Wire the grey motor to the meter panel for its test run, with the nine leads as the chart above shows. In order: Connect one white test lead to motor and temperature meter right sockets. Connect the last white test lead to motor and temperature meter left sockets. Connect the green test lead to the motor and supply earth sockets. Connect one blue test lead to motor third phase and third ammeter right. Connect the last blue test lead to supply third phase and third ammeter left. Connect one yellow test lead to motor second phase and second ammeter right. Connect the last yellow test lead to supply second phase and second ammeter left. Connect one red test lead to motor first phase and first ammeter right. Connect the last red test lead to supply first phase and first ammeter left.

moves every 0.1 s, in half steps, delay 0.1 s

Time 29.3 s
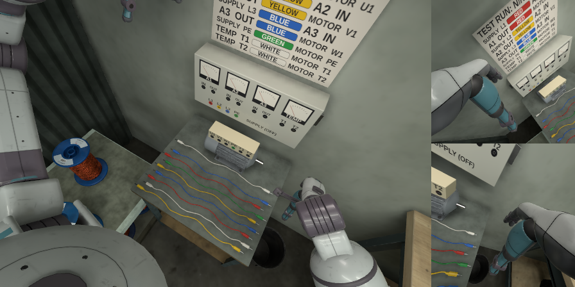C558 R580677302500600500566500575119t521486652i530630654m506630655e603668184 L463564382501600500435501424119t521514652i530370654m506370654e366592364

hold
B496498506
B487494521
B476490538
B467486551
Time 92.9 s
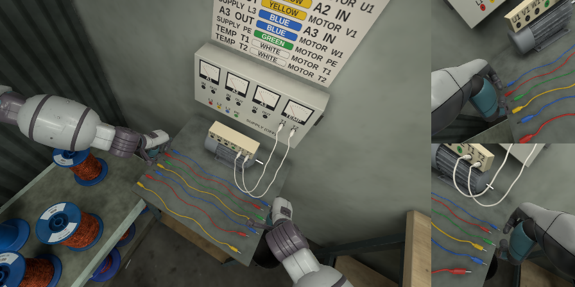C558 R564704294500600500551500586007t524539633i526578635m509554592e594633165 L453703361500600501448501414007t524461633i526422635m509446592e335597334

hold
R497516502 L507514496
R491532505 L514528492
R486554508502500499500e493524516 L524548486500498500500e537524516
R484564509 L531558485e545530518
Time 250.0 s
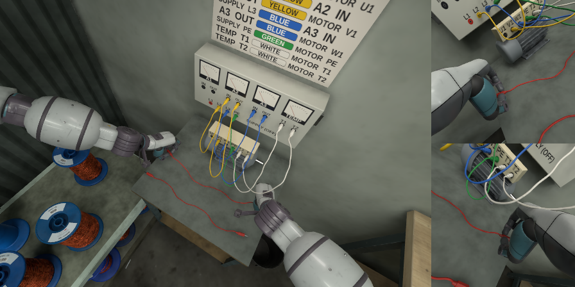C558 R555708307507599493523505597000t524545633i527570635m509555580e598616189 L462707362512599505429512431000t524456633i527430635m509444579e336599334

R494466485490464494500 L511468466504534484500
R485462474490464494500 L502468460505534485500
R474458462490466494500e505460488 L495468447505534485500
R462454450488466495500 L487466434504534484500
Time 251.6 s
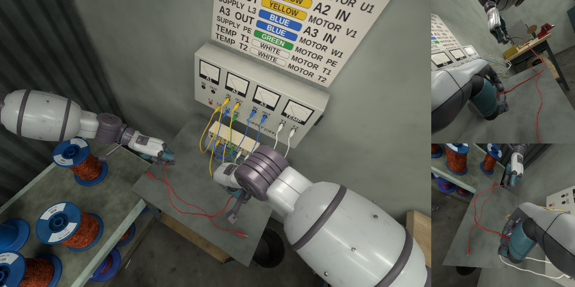C558 R522655302537592488435535568000t524545633i527570635m509555580e595583209 L465689342551586491416552518000t524456633i527430635m509444579e325597328

R450466591496488498500e455478602 L525500532501512495500
R449466592497490499500e450482598 L525500532502510496500
R450466591497490499500e445480593 L525498532502510496500
R450466591499490498500 L527496531501510495500
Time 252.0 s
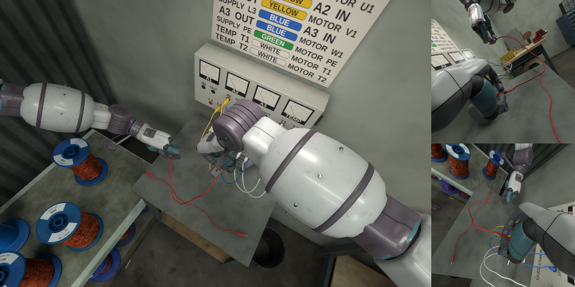C558 R511647321539591488430538560000t524545633i527570635m509555580e585577231 L471688349553584487421554527000t524456633i527430635m509444579e334598333

R450470591499490498500 L527502531502508496500
R456470592499490498500 L528498533502508496500
R460478592499490498500e433492577 L532500528502508496500
R470492593499492498500e433498573 L538502522501506497500
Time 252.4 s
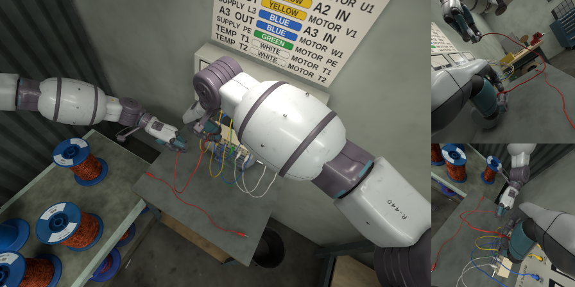C558 R501640341541591489426540554000t524545633i527570635m509555580e572575250 L477687356555582485425557534000t524456633i527430635m509444579e342599337

R481504596501494497500e436508566 L542502517502504499500
R494520598e440520560 L548504512502502499500
R503528597e441526554 L555502508
R509532592e443528549 L555502508
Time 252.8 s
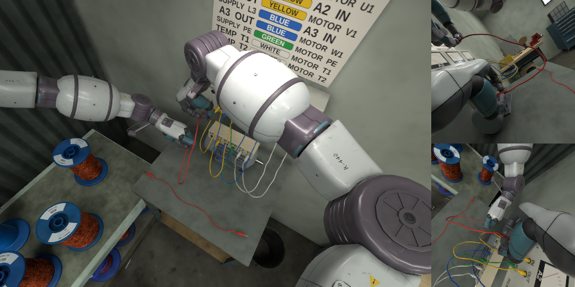C558 R496640362542590490424542550000t524545633i527570635m509555580e557577265 L486688360555581483427557537000t524456633i527430635m509444579e353601341

R511534584e445530545 L551504505500500500500
R513528571e452526537 L543502507
R514522557e462518526 L537502509
R514514540 L528498509
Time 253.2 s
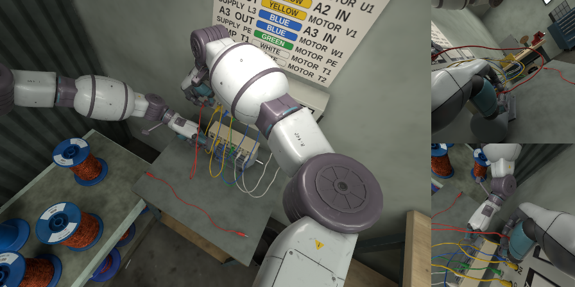C558 R498647380542590489424542550000t524545633i527570635m509555580e544583275 L497689361555581483427558537000t524456633i527430635m509444579e363603343

R514512524 L520500507
R511506515 L510498506
R508502509 L506500503
hold
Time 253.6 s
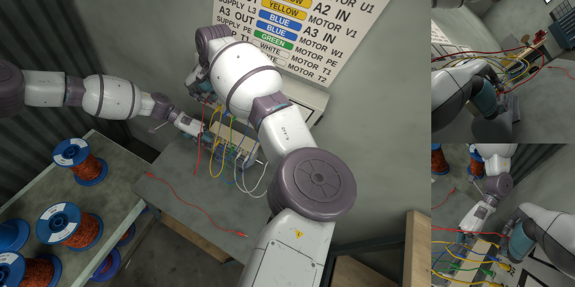C558 R501649387542590490424541550000t524545633i527570635m509555580e540585279 L501688363556581483427558537000t524456633i527430635m509444579e367603344

hold
L501500502
hold
hold
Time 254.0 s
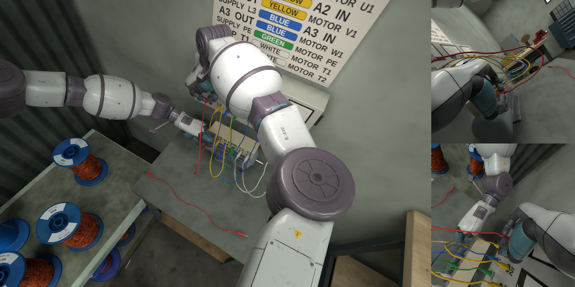C558 R501649387543590491424541550000t524545633i527570635m509555580e539585279 L502689364556581483427558537000t524456633i527430635m509444579e368604344

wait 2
R503502505 L502500503
R507502508 L505500509
R507502512 L506502510
R507502512500498500500 L508502509
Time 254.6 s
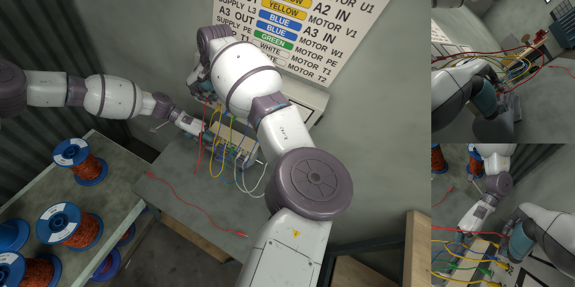C558 R502650388543590491424541551000t524545633i527570635m509555580e539586279 L502689364556581483427558537000t524456633i527430635m509444579e368604344

R506502510 L506500510
R505500509 L505498509
R503498505 L503498505
R502500503 L501500502
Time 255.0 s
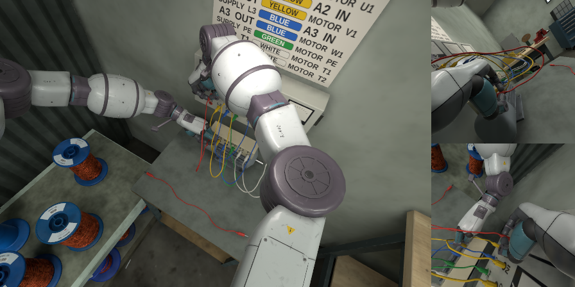C558 R503650391543590491424541550000t524545633i527570635m509555580e537586280 L504689366556581483427558537000t524456633i527430635m509444579e370604345

hold
hold
hold
hold
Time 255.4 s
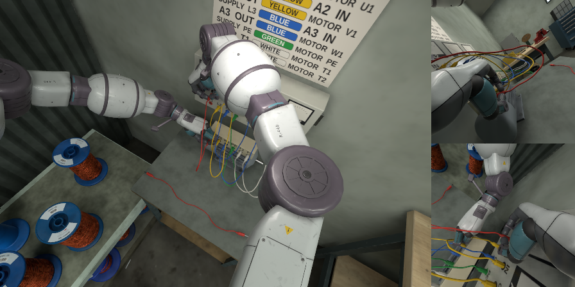C558 R503650391543590491424541550000t524545633i527570635m509555580e536587280 L504689367556581483427558537000t524456633i527430635m509444579e371604345

R501500502502500499500
R501498502505498497500t501509496i501491496 L499498503503498498500t501491496i501508496m500500501
R499496503509496495500t502514493i503487493 L499496503507494496500t502485493i503513493
R498494504510494494500t502515493i503486493m500501500 L498494501510492494500i503514492
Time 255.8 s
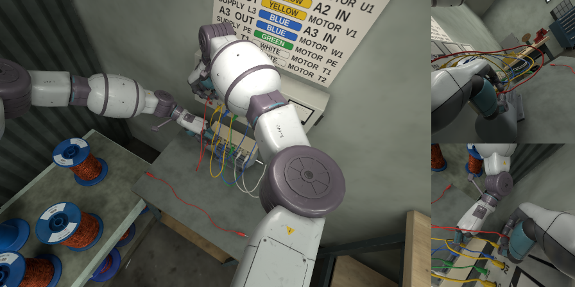C558 R503649391544590493424541550000t524545633i527570635m509555580e537586280 L504688367556581484427558537000t524456633i527430635m509444579e370604345

R496494505512494493500i502485492 L497492502510492494500t502485493
R496494505509496495500m500501499 L499492503506494494500i501515492m500500499
R499494505 L501494506
R502496508502498499500 L502496508t501484492i501515491
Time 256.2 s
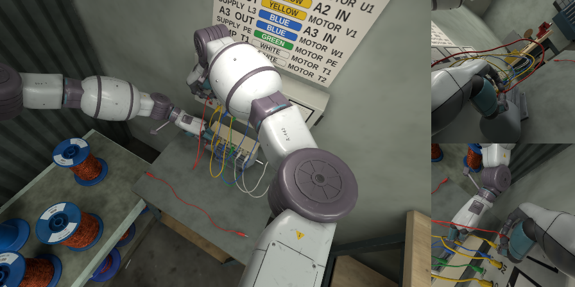C558 R502648392548588501424541550000t525545633i529570636m509556579e540585278 L504687367560580493427558537000t525455633i529430635m509444579e365606343

R504498511 L506498510
R504498511 L506498510
R503498510 L507498508
R501498506
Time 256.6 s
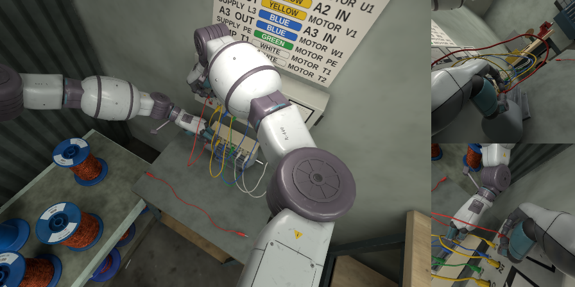C558 R503648393548588502424541550000t525545633i529570636m509556579e539585279 L504687369560579493427558536000t525455633i531431636m509444578e365606343

hold
hold
hold
hold
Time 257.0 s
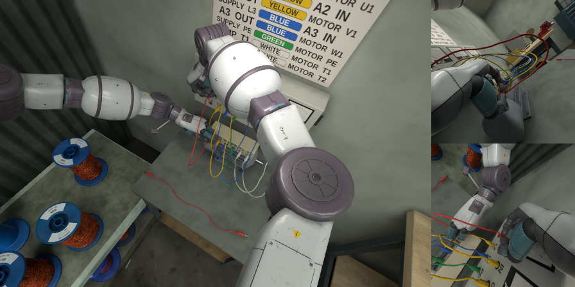C558 R503648393548588502424541550000t525545633i529570636m509556578e539585279 L504687369560579493427558536000t525455633i531431636m509444578e365606344

hold
Rt501510495i501490494 Lm500500501
R501498502t500502499i500498499e498490501 L500498500t500489495i498509494m500501505
Rt500499500i500501500 Lt499498498i497501498m500499509
R500498500 L499498498t499503500i497495500m500501512
R498502497t500499500i500501500 L498502497503502501500t500504500i499495500m500501510
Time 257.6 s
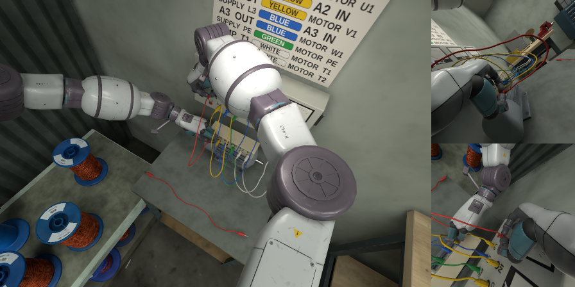C558 R503648393548588502424541550000t525544633i529571636m509556578e539584279 L504687369561579493428559536000t524455633i528430636m509445583e365606344

R496504493498498501500t500499500 L498504492504502500500i499495500m499500508
R496506489496496500500t500496500i500503500 L499506487504504500500i499498500m499499505
R495506487496494500500t500496500 L498504485506504499500m500499501
R496504489 L498504488m500500498
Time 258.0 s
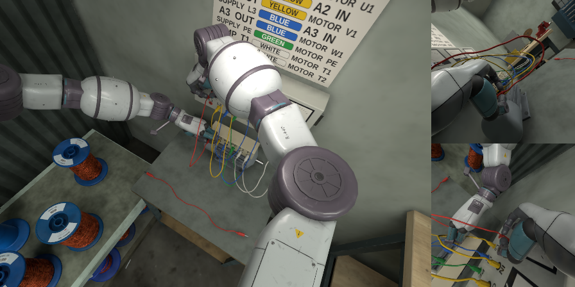C558 R502649392548588502423541548002t525542633i529572636m509556578e540584279 L504687367561579494428558539003t524459633i527424636m508445595e364606343

R498504492498498501500t500501500i499502499m500499506 L497504490503502498500t500499500
Ri498501499m500498509
Rm500498509
Rt499501500m500500507
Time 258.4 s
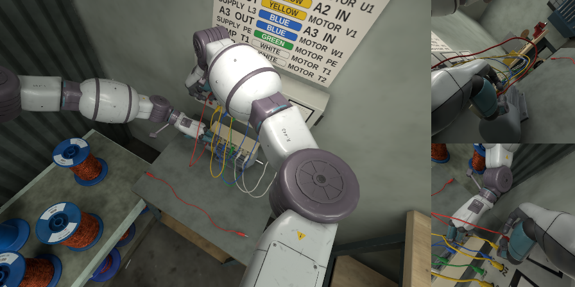C558 R502650390548588502421542546004t525541633i528575635m509555584e541585278 L504688365561579496430557542003t524459633i526425636m508445593e363607343

Rm500500505
hold
Rt500503500i500497500m500500502 Lt500497500i501504500
Rt500505500i500495500 L501498502t500495500i501505500
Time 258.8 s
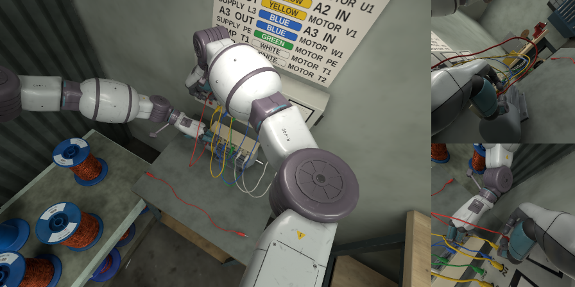C558 R502650390548588502421542546003t524542633i527575635m509554592e541585278 L504688365561579496430557542003t524458633i526425636m508445593e363607343

R501500502i500495500 Li501505500
Rt500500499i501495500 L501500502t500501500i501505500
Rt500498500i501495500 Li500505500
R501500502t501505497i501495497m500500499 Lt500497498i500503498
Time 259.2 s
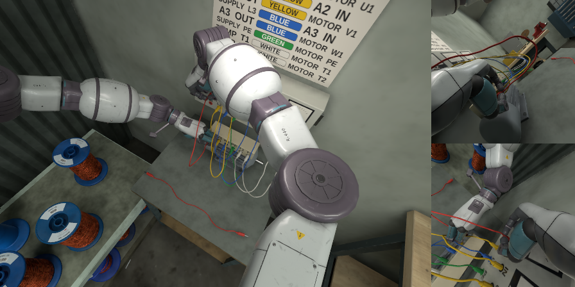C558 R502650390548588502421542546000t524545634i527570636m509554593e540585278 L504688365561579496430557542000t525455634i528430636m508446593e363607343

Rt501513494i501491494m500500496 L501500502t501489495i501507495m500500497
R501500502t502518491i503487491 Lt502484492i503512492m500501496
R503502505i503487493m500500496 L503500505m500500496
R506504510t502515493m500500496 L506500510t500491496i499508496m501500496
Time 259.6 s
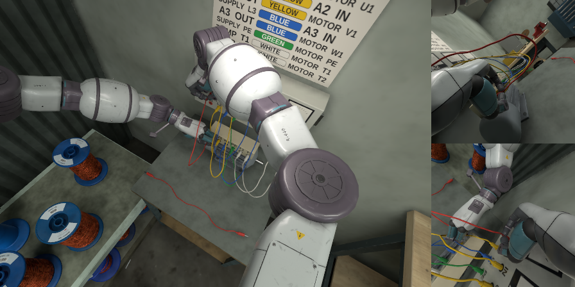C558 R502650390548588502421542546000t525546632i528567634m509554589e540585278 L504688366561579496430557542000t525453632i530433635m508446590e363607343

R508506514m500500496 L508500514i495505497m501500496
R510506517t501515493m500500496 L508502518t500490496i496508496m500500496
R511508519m500500496 L511502524t501489495i501511494m500500496
R513510523 L513502527t500487494i502512493m500500496
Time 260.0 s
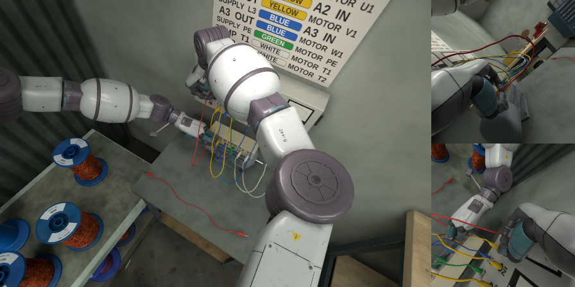C558 R502650391548588502421542546000t526546632i528567634m509554584e539586279 L504688366562579496430557542000t525453632i528432635m509446585e365608343

R516510523m500500496 L513502527t500486493i502513492m500500496
R513510523 L513502527t500486494
L511502524m500499498
R515510522m500501499 Lm500499498
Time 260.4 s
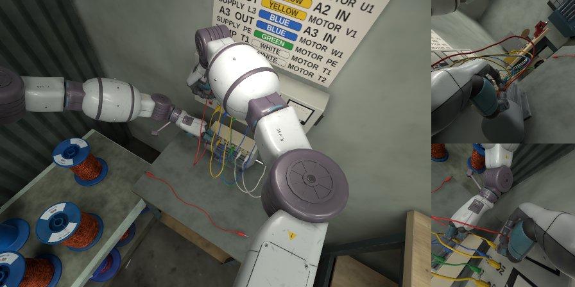C558 R503650393548588502421542546000t527546632i528567634m509554580e538586280 L505688368562579496430557542000t528452631i532433635m509446580e366608343

hold
hold
hold
hold
